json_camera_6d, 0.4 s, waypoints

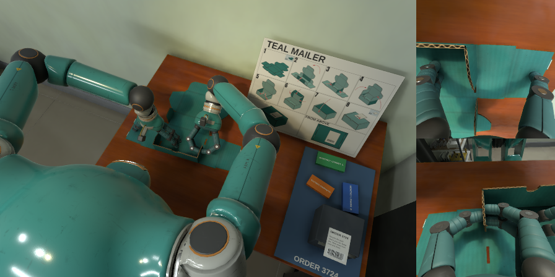R -29 51 947, -27 95 16, -94 -29 16, 0, tips 0 -10 129, 12 5 130, -12 5 130. L -187 -7 1004, 2 46 89, -94 -29 17, 126, tips 0 86 139, 12 -83 141, -12 -83 141. Base. Camera 1644, -1 -46 -89
{"right": {"position": [-0.029, 0.051, 0.947], "rotation": [-0.198, 0.109, -0.974, -0.943, -0.293, 0.159], "gripper": 0.000, "thumb": [0.000, -0.010, 0.129], "index": [0.012, 0.005, 0.130], "middle": [-0.012, 0.005, 0.130]}, "left": {"position": [-0.187, -0.007, 1.004], "rotation": [-0.333, 0.838, -0.433, -0.943, -0.286, 0.171], "gripper": 0.126, "thumb": [0.000, 0.086, 0.139], "index": [0.012, -0.083, 0.141], "middle": [-0.012, -0.083, 0.141]}, "base": [0.000, 0.000, 0.000]}

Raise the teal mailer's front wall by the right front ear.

{"right": {"position": [-0.030, 0.052, 0.946], "rotation": [-0.225, 0.171, -0.959, -0.943, -0.287, 0.169], "gripper": 0.000, "thumb": [0.000, -0.011, 0.129], "index": [0.012, 0.006, 0.130], "middle": [-0.012, 0.007, 0.131]}, "left": {"position": [-0.189, 0.000, 1.013], "rotation": [-0.340, 0.831, -0.441, -0.940, -0.297, 0.165], "gripper": 0.126, "thumb": [0.000, 0.082, 0.141], "index": [0.012, -0.082, 0.143], "middle": [-0.012, -0.082, 0.143]}, "base": [0.000, 0.000, 0.000]}
